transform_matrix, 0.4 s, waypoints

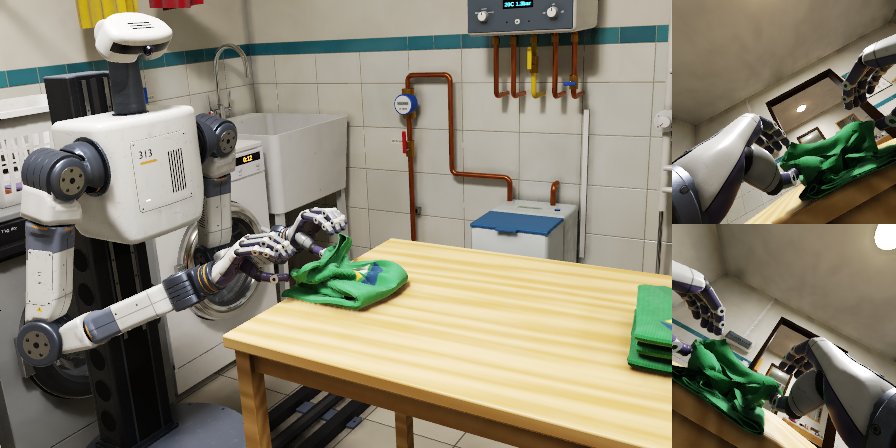R 512 -69 867, 93 29 -23, 22 7 97, 38, tips 15 20 124, 21 73 125, 4 73 125, -12 73 122, -27 76 110. L 511 81 866, 93 -28 -23, -23 6 -97, 38, tips 15 -20 124, 21 -73 125, 4 -73 125, -13 -74 122, -27 -76 109. Base. Camera 1324 -1048 1314, -55 78 -28, 83 56 -7
right matrix: -0.296 0.220 0.929 0.512 0.955 0.072 0.287 -0.069 -0.003 0.973 -0.232 0.867; gripper: 0.038; thumb: 0.015 0.020 0.124; index: 0.021 0.073 0.125; middle: 0.004 0.073 0.125; ring: -0.012 0.073 0.122; little: -0.027 0.076 0.110
left matrix: -0.284 -0.225 0.932 0.511 -0.959 0.065 -0.276 0.081 0.002 -0.972 -0.234 0.866; gripper: 0.038; thumb: 0.015 -0.020 0.124; index: 0.021 -0.073 0.125; middle: 0.004 -0.073 0.125; ring: -0.013 -0.074 0.122; little: -0.027 -0.076 0.109
base: 0.000 0.000 0.000

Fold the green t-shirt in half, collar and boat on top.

right matrix: -0.301 0.256 0.919 0.483 0.954 0.077 0.291 -0.077 0.004 0.964 -0.267 0.870; gripper: 0.039; index: 0.021 0.074 0.125; middle: 0.004 0.074 0.125
left matrix: -0.284 -0.262 0.922 0.481 -0.959 0.072 -0.275 0.089 0.005 -0.962 -0.272 0.869; middle: 0.004 -0.074 0.125; ring: -0.012 -0.074 0.122; little: -0.028 -0.076 0.109
